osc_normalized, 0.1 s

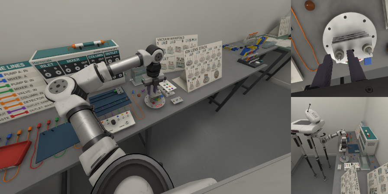R 656 -172 109, 0 0 -100, 16 -99 0, 28. Base. Camera 248 -21 506, 67 -18 -72, -26 -96 0

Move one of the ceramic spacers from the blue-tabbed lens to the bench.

[0.000, 0.000, -0.020, 0.000, 0.000, 0.000, 0.49, 0.000, 0.000, 0.000]
